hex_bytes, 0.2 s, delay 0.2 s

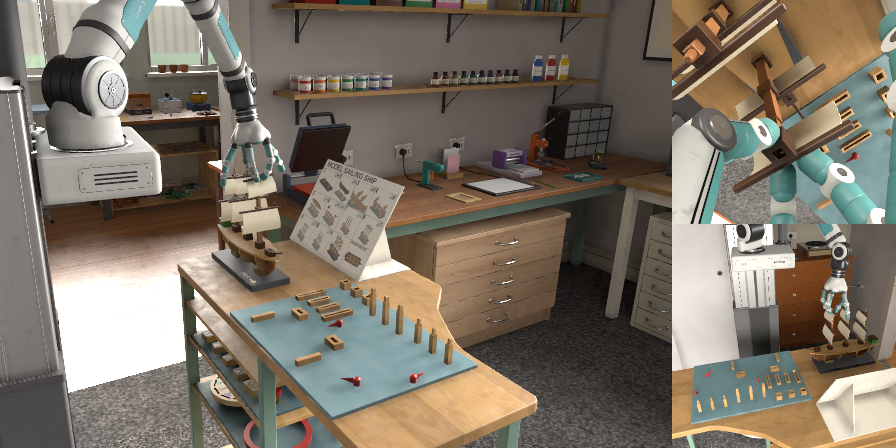R -206 394 1602, 16 99 -5, 54 -13 -83, 18, tips 0 -19 147, 89 -29 145, 11 13 146, -10 13 147, -89 -29 145. Base. Camera 703, 0 31 95, 100 -2 0

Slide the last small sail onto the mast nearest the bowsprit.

8098088358BC749812FAC8008008008008008007F67FE7F0800800800800800800800800800
